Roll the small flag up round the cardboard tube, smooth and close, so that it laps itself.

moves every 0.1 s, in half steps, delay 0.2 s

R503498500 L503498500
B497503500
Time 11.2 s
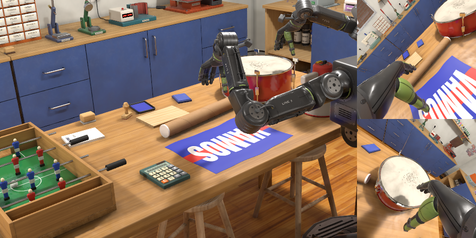C523 R605655797500600500455500589096t515488623i521606624m504606625r487607622l472604602e686636788 L524661703501600500545499411096t515512623i521394624m504394625r487393622l472396602e547662628

B489511500
B478522500
B469531500
B463537500
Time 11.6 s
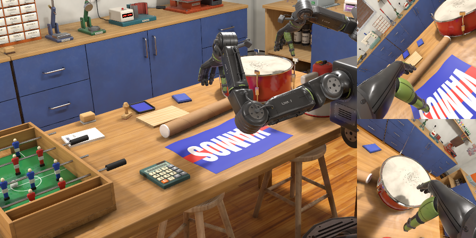C523 R604656794500600499455501589096t515488623i521606624m504606625r487607622l472604602e685636786 L523661700501600499545499411096t515512623i521394624m504394625r487393622l472396602e546662625

B460540500
B461539500
B466535501
B473528501
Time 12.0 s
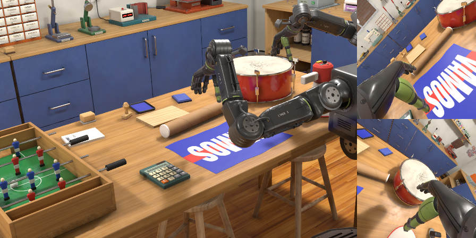C523 R597655770500600500455500589096t515488623i521606624m504606625r487607622l472604602e679636765 L515661676501600500545500411096t515512623i521394624m504394625r487393622l472396602e540663604

B483518500
B493508500
B498506502
B498513506
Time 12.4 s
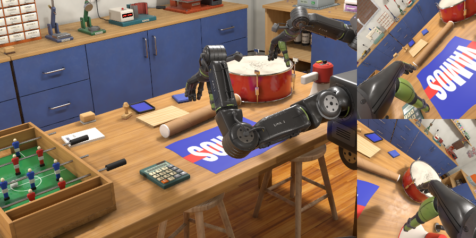C523 R592655755500600500455500589096t515488623i521606624m504606625r487607622l472604602e673636749 L510661662501600500545500411096t515512623i521394624m504394625r487393622l472396602e534662588

B496524510
B494535515
B491543518
B490549521
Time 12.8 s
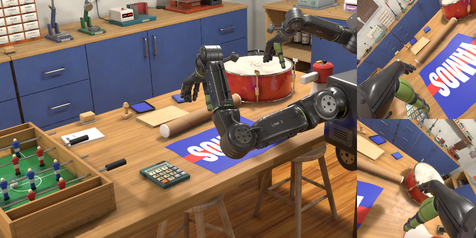C523 R584656751500600499453501588096t515488623i521606624m504606625r487607622l472604602e667636745 L505661656501600499547499412096t515512623i521394624m504394625r487393622l472396602e530662582

B490553522
B489555523
B489554523
B490552522
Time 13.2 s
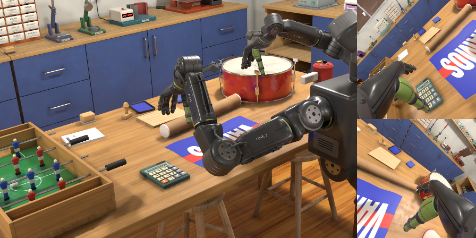C523 R559655731500600500448501585096t515488623i521606624m504606625r487607622l472604602e643636732 L486661631501600500553499415096t515512623i521394624m504394625r487393622l472396602e518663561

B491548521
B491543518
B493535515
B495526511
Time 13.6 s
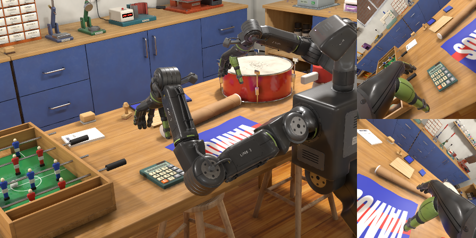C523 R535655710500600500442501581096t515488623i521606624m504606625r487607622l472604602e619636716 L469661605501600500558499419096t515512623i521394624m504394625r487393622l472396602e505662537

B497516507
hold
hold
hold
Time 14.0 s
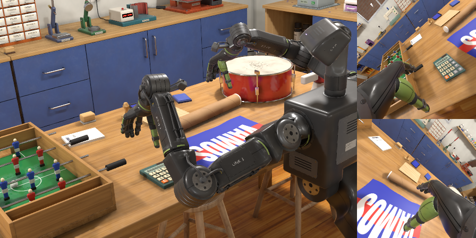C523 R525655700500600500440500580096t515488623i521606624m504606625r487607622l472604602e608636707 L463661593501600500561500421096t515512623i521394624m504394625r487393622l472396602e499662524

hold
hold
hold
hold
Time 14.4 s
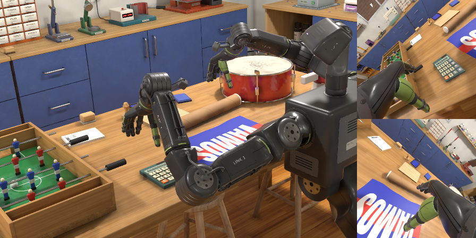C523 R526655701500600499440501580096t515488623i521606624m504606625r487607622l472604602e607636707 L463661594501600500561499421096t515512623i521394624m504394625r487393622l472396602e499662524

hold
hold
R501500498499500502500
R499502494494498501500
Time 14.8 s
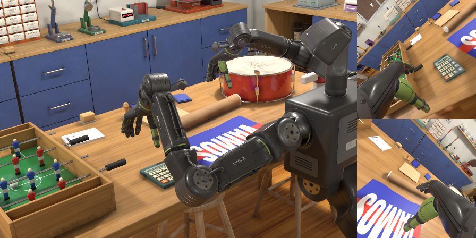C523 R526655700500600500440501580096t515488623i521606624m504606625r487607622l472604602e607636707 L463661594501600500561499421096t515512623i521394624m504394625r487393622l472396602e499662524

R496506492490498503500
R493510487484498505500e503504502
R492514481478498506500e505504504
R490514477473496509500e504508505
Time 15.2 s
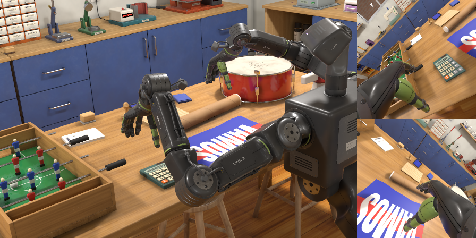C523 R525657699499600494439504579096t515488623i521606624m504606625r487607622l472604602e607637707 L463661593501600500561499421096t515512623i521394624m504394625r487393622l472396602e499662524

R487514472467496510500e505514506
R485512468460498512500e507514508
R484510462456500514500e508518509
R484504459451502515500e508520509
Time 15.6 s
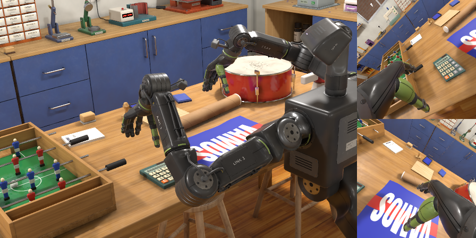C523 R521660692493596472436518575096t515488623i521606624m504606625r487607622l472604602e608639708 L463661594501600500561499421096t515512623i521394624m504394625r487393622l472396602e499662524

R483494456442504516500e514522511
R482484458436506516500e514522511
R483474464431508517500e516528512
R481462472426512516500e514526511
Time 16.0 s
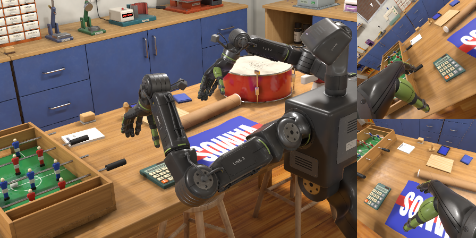C523 R516660681482575437434539565096t515488623i521606624m504606625r487607622l472604602e611643711 L463661593501600500561499421096t515512623i521394624m504394625r487393622l472396602e499662524

R479448484421518517500e517530511
R480438500416522516500e521530512
R481432521411524514500e520534510
R482426546406528513500e521532509 Le501500498
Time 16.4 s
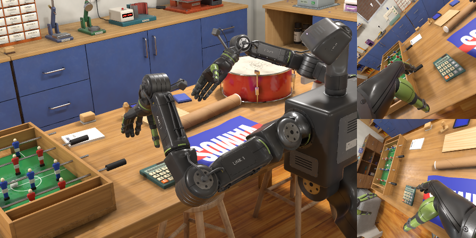C523 R511649675466526410434562543096t515488623i521606624m504606625r487607622l472604602e614649713 L463661594501600500561499421096t515512623i521394624m504394625r487393622l472396602e499662524

R483428573401532509500e523532510
R487434604398536507500e525530510
R493450629397538506500e524534508
R500472652395540504500e525538507
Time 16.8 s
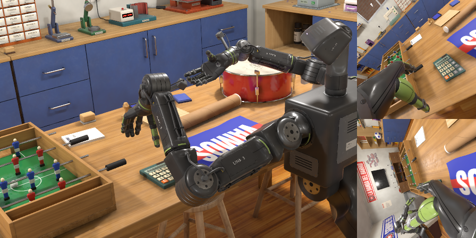C523 R505630688447460425434575507096t515488623i521606624m504606625r487607622l472604602e619656716 L463661594501600500561499421096t515512623i521394624m504394625r487393622l472396602e500662524

R510496673392542502500e526538505
R520526686390542501500e528536504
R532558690389544499500e530532503
R542586677390542498500
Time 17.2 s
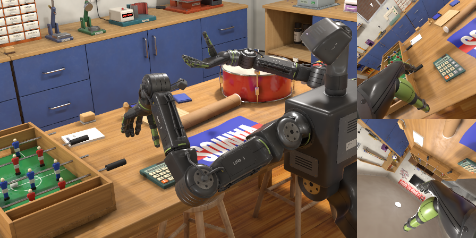C523 R505625726435424495428563470096t515488623i521606624m504606625r487607622l472604602e625663717 L463661594501600500561499421096t515512623i521394624m504394625r487393622l472396602e500662524

R517572618396530500500
R476534540401514509500
R450508489406506516500e444496484
R445504473410504518500e439494480
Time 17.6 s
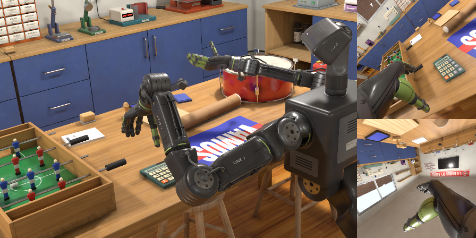C523 R510641761444451566418529452096t515488623i521606624m504606625r488607622l472604602e629669717 L463661594501600500561499421096t515512623i521394624m504394625r487393622l472396602e499662524

R450506466414504519500e440492479
R473494486421510520500e452484483
R522456540435528518500e477464494
R567426577446540514500e499446504
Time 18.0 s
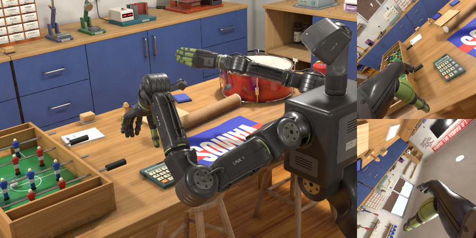C523 R499645756450497587415483451096t515488623i521606624m504606625r488607622l472604602e616668713 L463661593501600500561499421096t515512623i521394624m504394625r487393622l472396602e500662524

R585420579450540512500e507438508
R584434561450536512500e505446504
R575470541445532513500e506460502 L501498498
R563508526439528513500e505468504
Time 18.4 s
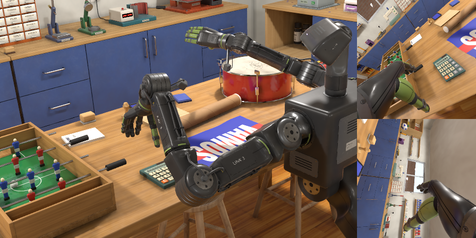C523 R513633772474531591410459488096t515488623i521606624m504606625r487607622l472604602e615658714 L463661594501600500561499421096t515512623i521394624m504394625r487393622l472396602e499662524

R553528516436526514500e502478501
R544544502435524512500e503490500
R534562489433522511500e503498500
R529566482437520509500e502502501
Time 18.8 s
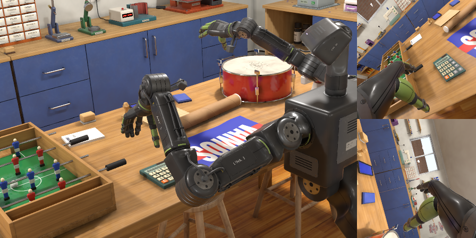C523 R526637776487569571416454528096t515488623i521606624m504606625r487607622l472604602e616651714 L463661594501600500561499421096t515512623i521394624m504394625r487393622l472396602e500662524

R524560478444518507500e499502502
R520548478451516505500e500498500
R517538478459514504500e500500500
R516526479468512503500e500502500
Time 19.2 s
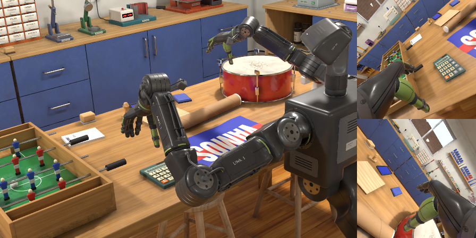C523 R532652770489593535425469559096t515488623i521606624m504606625r487607622l472604602e617651715 L463661594501600500561499421096t515512623i521394624m504394625r487393622l472396602e500662524

R512518484475508503500
R510512490483506502500
R506508495490502500500
hold
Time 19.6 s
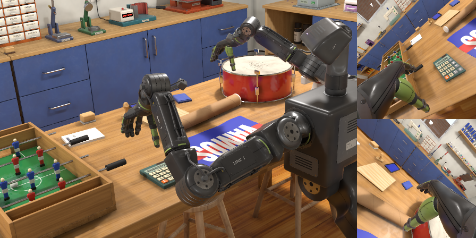C523 R535658765489598514431482570096t515488623i521606624m504606625r487607622l472604602e617652715 L463661593501600500561499421096t515512623i521394624m504394625r487393622l472396602e500662524

R501496498500500500500
hold
R503498500
hold
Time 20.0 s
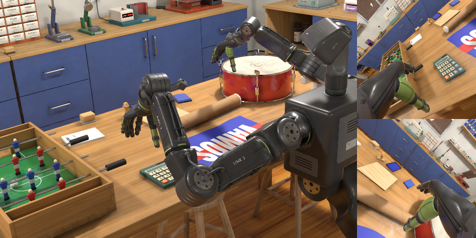C523 R535659765489599511431484571096t515488623i521606624m504606625r487607622l472604602e617652715 L463661593501600500561499421096t515512623i521394624m504394625r487393622l472396602e500662524

hold
R506498499
R506496499
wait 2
R503498500
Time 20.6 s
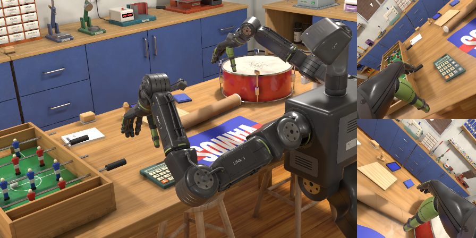C523 R535659765489599511431484571096t515488623i521606624m504606625r487607622l472604602e617652715 L463661593501600500561499421096t515512623i521394624m504394625r487393622l472396602e500662524

hold
Le496510505
hold
Le492512514
hold
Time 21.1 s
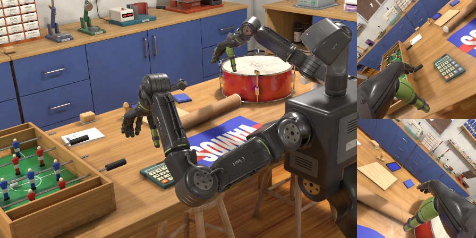C523 R535659765489599511431484571096t515488623i521606624m504606625r487607622l472604602e617652715 L463661594501600500561499421096t515512623i521394624m504394625r487393622l472396602e499663524

L503496500e492514514
Le492516514
Le493514512
L504498498e494514511
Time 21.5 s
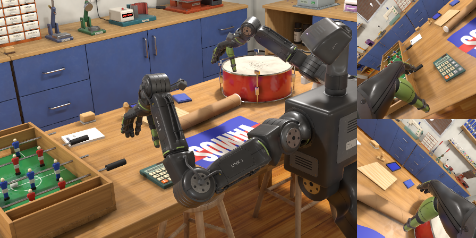C523 R535659765489599511431484571096t515488623i521606624m504606625r487607622l472604602e617652715 L463661594501600500561499420096t515512623i521394624m504394625r487393622l472396602e498666526

Le491516518
Le491518518
Le491518518
L501500498e490520523
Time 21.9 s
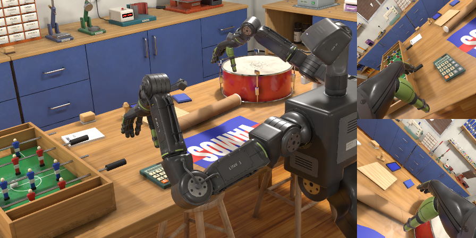C523 R535658765489599511431484571096t515488623i521606624m504606625r487607622l472604602e617652715 L463661593501600500561499420096t515512623i521394624m504394625r487393622l472396602e496669530

L501498498500498500500e488522529
R503498500t500505501i500495501m500495500r500495500l500497502 L503498502t500496501i500505501m500505500r500505500l500503502e487520533
R503504500 L507496523e490504520
R503508500t500505501i500493501m500495500r500495500l500497502 L513496545502500501500t500496501i500507501m500505500r500505500l500503502e494478501
